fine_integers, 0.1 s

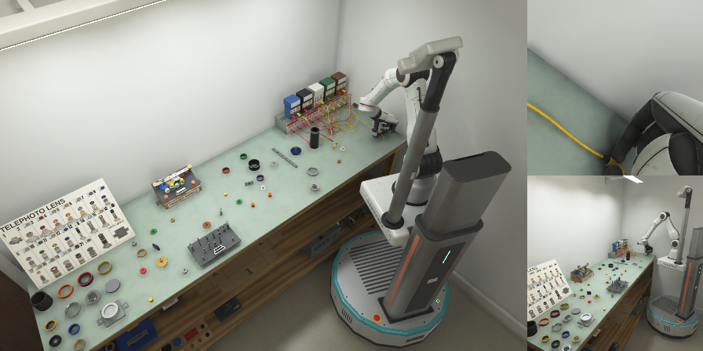R 549 -118 818, -13 -3 -99, 27 -96 0, 0, tips 25 53 154, 26 79 155, 9 63 90, -14 59 80, -31 59 73. Base. Camera -786 791 2110, 69 -11 -72, -23 -97 -7
54855,-11828,81789,30890,4195,-2053,0,2499,5341,15360,2608,7936,15522,930,6299,8967,-1433,5905,8047,-3096,5921,7297,0,0,0

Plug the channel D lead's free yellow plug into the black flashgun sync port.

54828,-11856,81634,30897,4194,-2083,59,2628,6256,14929,2804,7135,15154,931,6389,8913,-1428,6040,7949,-3066,5971,7202,9,9,5
